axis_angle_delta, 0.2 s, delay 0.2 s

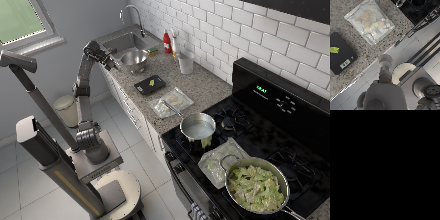R 407 79 1252, 48 -43 -76, -51 -85 16, 40. Base. Camera 167 -1003 1927, 28 66 -70, 85 -51 -14

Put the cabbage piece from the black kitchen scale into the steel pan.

position: 3.1 2.4 -2.4; rotation: 0.20 -0.22 0.95 16.8
